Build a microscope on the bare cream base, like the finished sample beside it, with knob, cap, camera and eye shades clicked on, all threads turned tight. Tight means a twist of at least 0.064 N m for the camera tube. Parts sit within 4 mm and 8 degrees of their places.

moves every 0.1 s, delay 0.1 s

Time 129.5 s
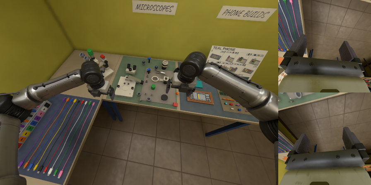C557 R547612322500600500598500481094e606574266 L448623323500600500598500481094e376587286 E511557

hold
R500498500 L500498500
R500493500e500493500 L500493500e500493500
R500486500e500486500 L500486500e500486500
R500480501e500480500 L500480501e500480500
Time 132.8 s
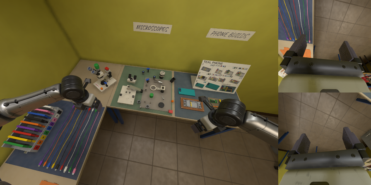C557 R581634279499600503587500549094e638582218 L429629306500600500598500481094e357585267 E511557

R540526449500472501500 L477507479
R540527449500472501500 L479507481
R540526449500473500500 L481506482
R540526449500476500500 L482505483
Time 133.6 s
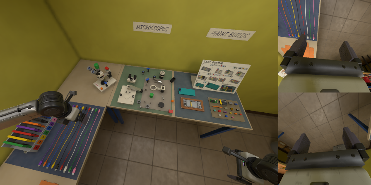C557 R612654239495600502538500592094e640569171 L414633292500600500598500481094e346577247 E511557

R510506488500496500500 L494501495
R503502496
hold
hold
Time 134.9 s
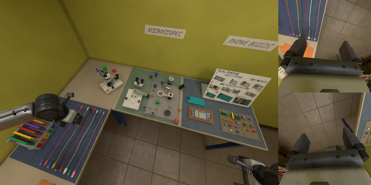C557 R614656236495600502535500594094e641568174 L413634290500600500598500481094e345576246 E511557

R500500501 B563491556
B566488560
B568485562
B569482563
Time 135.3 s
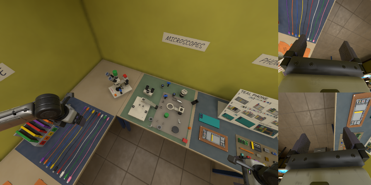C557 R615656235495600502535500594094e642568175 L413634290500600500598500481094e346576245 E511557

B568478562
B564475561
B560474558
B555474554
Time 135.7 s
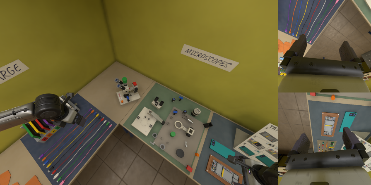C557 R615656236495600502535500594094e642568174 L413634290500600500598500481094e346576245 E511557

B549474550
B542475544
B535478538
B528481531
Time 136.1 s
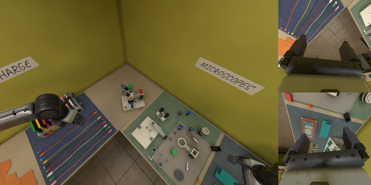C557 R615656236495600501535500594094e641568172 L413634290500600500598500481094e346576245 E511557

B520485524
B513490515
B506496507
hold
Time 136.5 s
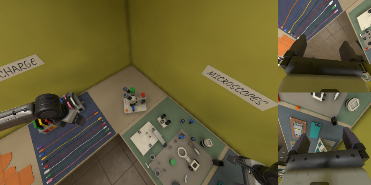C557 R615656236495600502535500594094e640568168 L413634290500600500598500481094e345576245 E511557

hold
hold
hold
hold
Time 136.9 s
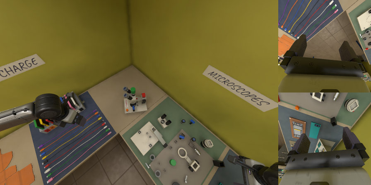C557 R614656235495600502535500594094e640568168 L413634290500600500598500481094e345576245 E511557

R500500500
hold
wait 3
E488502
E462507
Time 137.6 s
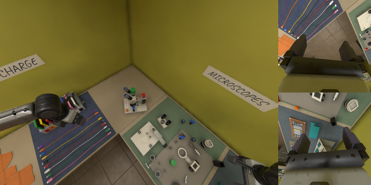C557 R615656236495600502535500594094e640568168 L413634290500600500598500481094e345576245 E511557

E428514
E395521
E370525
E357528
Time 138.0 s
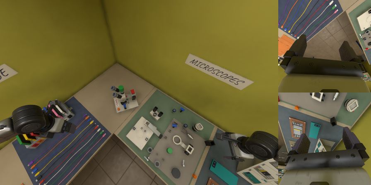C560 R608655272495600500505500600094e652567216 L399633263500600500599500512094e349575199 E493560

E358528
E373525
E400519
E436512
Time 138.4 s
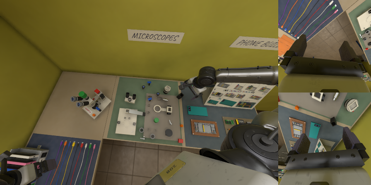C567 R568653329496600497448500586094e636565307 L399631205500600500576500565094e392573125 E459567

hold
hold
hold
hold
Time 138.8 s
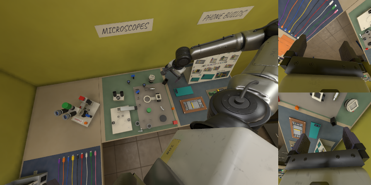C569 R552653340496600496435500576094e623565329 L405630190500600500564500576094e412573110 E450569

hold
hold
R499512486500495500487
R498524470500490500500
R497535457501484499500
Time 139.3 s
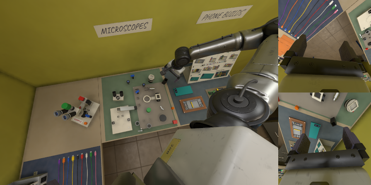C569 R551656336496600496431500573094e621567331 L405630190500600500564500577094e412573109 E450569

R497540451501478499500
R496543448501474499500
R496543448501473500500
R496542448501472500500
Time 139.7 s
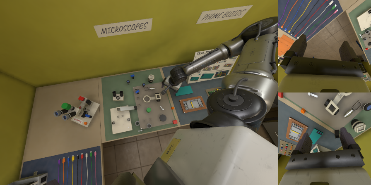C569 R550673315499600497412500547081e610579338 L405630190500600500564500577094e412573109 E450569

R497542448501471499500
R497543448502472500500e461554506
R496542449502474500500
R496539453501478500500
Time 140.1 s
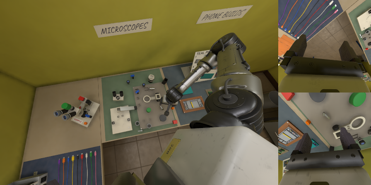C569 R548692293500600499400500507081e594602341 L405630190500600500564500577094e412573109 E450569

R497536459500482500500
R499531471501488500500
R500524481501493500500
R500513491500497500500
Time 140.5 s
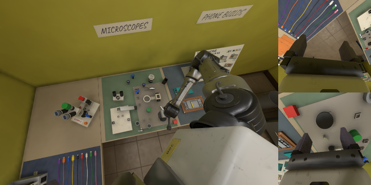C569 R547706278500600500401500484081e584618336 L405630190500600500564500577094e412573110 E450569

R500504498
hold
R499500501500500500500
R499501500
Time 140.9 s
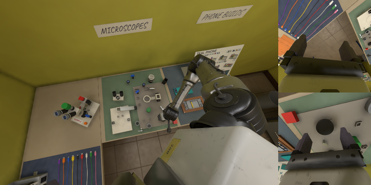C569 R547708276500600500402500482081e583619336 L405630190500600500564500577094e412573109 E450569

R499506500
R500511500
R500514500
R500515501
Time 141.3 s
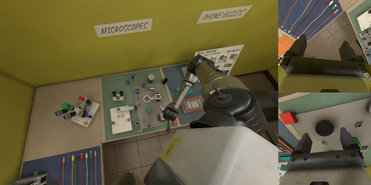C569 R547711276500600500402500482081e582620335 L405630190500600500564500577094e412573109 E450569

R500516501
R500515500
R500509499
R500503500
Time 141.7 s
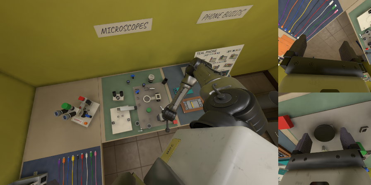C569 R547718276500600500402500482081e581624333 L405630190500600500564500577094e412573109 E450569

hold
hold
R500500500500499500460
R500500500500499500460
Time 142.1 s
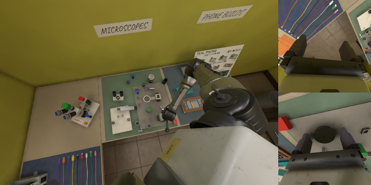C569 R547718276500600500402500482081e581624333 L405630190500600500564500577094e412573109 E450569

R500500500500500500460
hold
R500500500500500500460
R500500500500500500460
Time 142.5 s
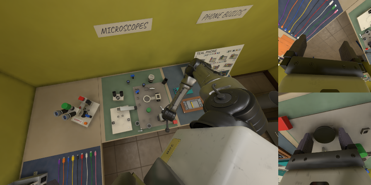C569 R547718276500600500402500482064e581624333 L405630190500600500564500577094e412573109 E450569

R500500500500500500460
R500500500500500500490
R500500500500500500490
R500500500500500500490
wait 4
R497485500
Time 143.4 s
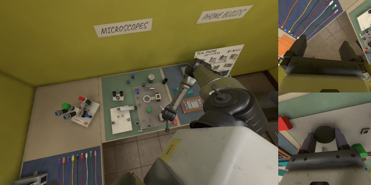C569 R547718276500600500402500481056e581624333 L405630190500600500564500577094e412573109 E450569

R491471499500501500500
R473474498500502500500e485496507
R453486496500503500500e467507503
R441493494500504500500e457514499
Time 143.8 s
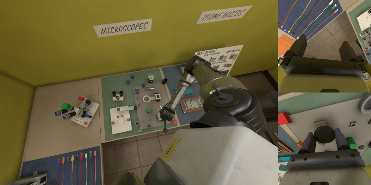C569 R536709276500600500401500484056e575623335 L405630190500600500564500577094e412573109 E450569

R440496494500505500500
R442497496500505500500
R441496496500505500500
R441496495500505500500
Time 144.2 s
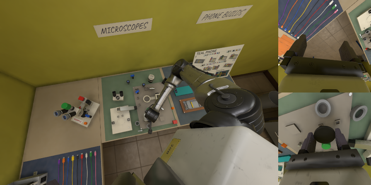C569 R511707273500600500400500491056e556628333 L405630190500600500564500577094e412573109 E450569

R442497495500505500500
R442497495500505501500
R442497495500505501500
R441497495500504500500
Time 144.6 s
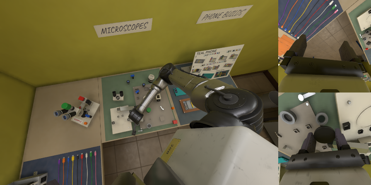C569 R486706271500600500400500499056e538631328 L405630190500600500564500577094e412573109 E450569

R442499495500504500500
R447504495500504501500
R455511496500503501500
R471518498500502500500
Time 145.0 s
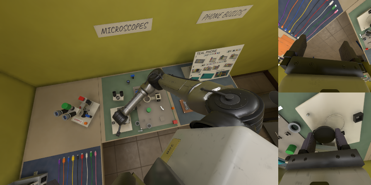C569 R463708269500600500400500504056e522633319 L405630190500600500564500577094e412573109 E450569

R487521499
R497515500500501500500
hold
hold
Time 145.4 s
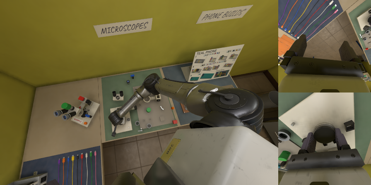C569 R460714269500600500400500506056e519635315 L405630190500600500564500577094e412573110 E450569

hold
R501502500
R502504500
R501505500500500501500
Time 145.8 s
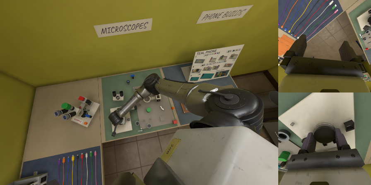C569 R460714269500600500400500506056e520635314 L405630190500600500564500577094e412573109 E450569

R500504500
R500505500
R500505500
hold
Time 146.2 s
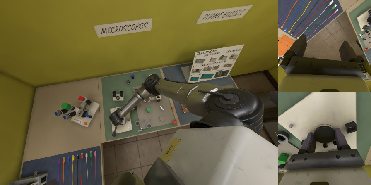C569 R460716269500600500400500506056e520636314 L405630190500600500564500577094e412573109 E450569

hold
R500502500500500500513
hold
hold
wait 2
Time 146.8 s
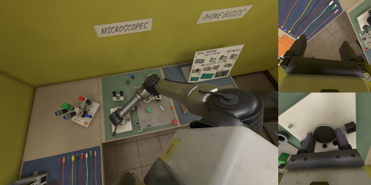C569 R459716269500600500400500506068e520636313 L405630190500600500564500577094e412573109 E450569

hold
hold
hold
hold
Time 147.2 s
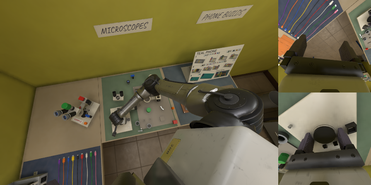C569 R460717269500600500400500506069e520636313 L405630190500600500564500577094e412573109 E450569

hold
R500485500500505500500e500494507
R504471498500513500500e504492512
R519471492500524500500
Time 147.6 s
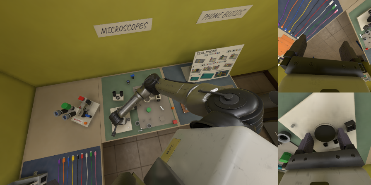C569 R460711269500600500401500514069e520634316 L405630190500600500564500577094e412573109 E450569

R538481485500534500500
R548491480500539500500
R549498479500541500500
R548502479500542500500
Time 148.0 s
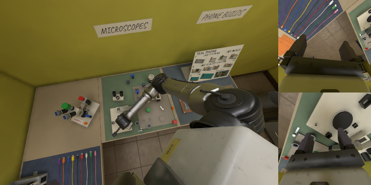C569 R478705262499600500422499563069e536641316 L405630190500600500564500577094e412573109 E450569

R548503480500541499500
R545504481500535499500
R540505483500529500500
R530508487500520500500
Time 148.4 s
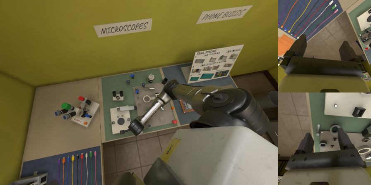C569 R497707253500600500464500593069e555648309 L405630190500600500564500577094e412573109 E450569

R521510492500512500500
R510507496500505500500
hold
R500500500500500500500
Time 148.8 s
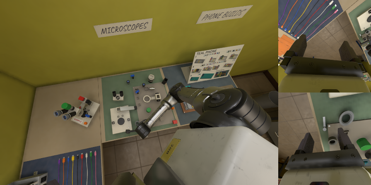C569 R503710251500600500475500597069e561650307 L405630190500600500564500577094e412573109 E450569

hold
R500501500500500499467
R499504500501502495500
R498506500501505492500
R498507499502506490500
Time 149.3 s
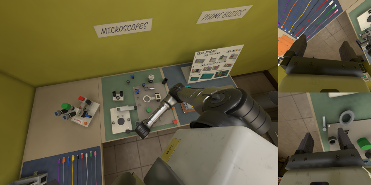C569 R502711251504600501477500597060e559651305 L405630190500600500564500577094e412573109 E450569

R499508500502506489500e485504492
R499508500502506489500
R499509501502506490500
R502514500
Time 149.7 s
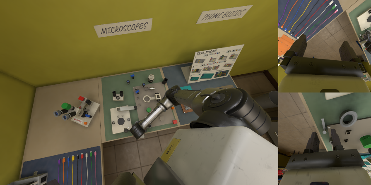C569 R502714251520598503486500599036e553653301 L405630190500600500564500577094e412573109 E450569

R504518500
R504512500500500500500
R501504500
hold
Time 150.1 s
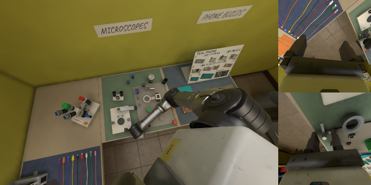C569 R503720251523597503488500599036e553653300 L405630190500600500564500577094e412573109 E450569

hold
R500500500500500500464
hold
hold
hold
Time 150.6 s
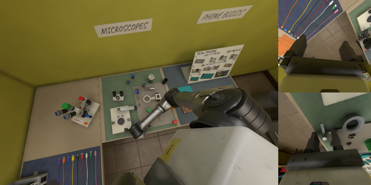C569 R503720251523597503488500599036e553653300 L405630190500600500564500577094e412573109 E450569

hold
hold
hold
hold
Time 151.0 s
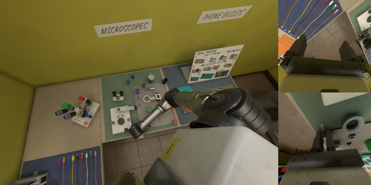C569 R503720251523597503488500599011e553653300 L405630190500600500564500577094e412573109 E450569

hold
hold
R500482501500495500500
R497466502500489501500
R486465511499477503500
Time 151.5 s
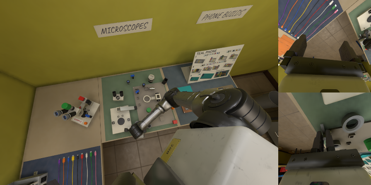C569 R503715251522597504483500599010e553652302 L405630190500600500564500577094e412573110 E450569

R474474520498466505500
R467485525497461505500
R466495525497460504500e469478526
R466501524496460504500
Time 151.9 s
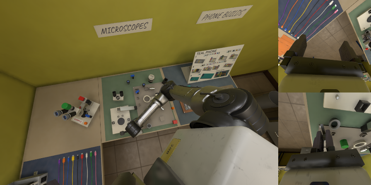C569 R492705259513599509439500579010e541644313 L405630190500600500564500577094e412573109 E450569

R465502523495460504500
R466502524494460503500
R466502524494460502500
R465503525495461501500
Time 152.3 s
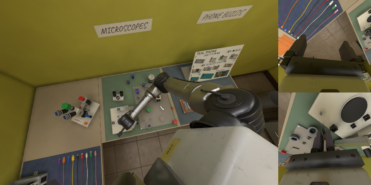C569 R477706270503600506405501531010e531635321 L405630190500600500564500577094e412573109 E450569

R464504524495464501500
R470506520496473500500
R479508515497482500500
R490508508499491500500
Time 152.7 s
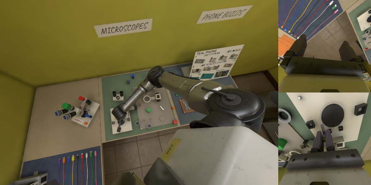C569 R464709279501600501401501486010e523629323 L405630190500600500564500577094e412573109 E450569

R497506503
hold
R501501499500500500500
hold
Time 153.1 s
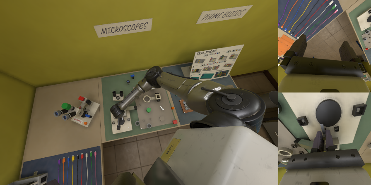C569 R462711280501600500402501481010e522629323 L405630190500600500564500577094e412573109 E450569

hold
R500501500
R500503500
R500504500500501500500
R501504500
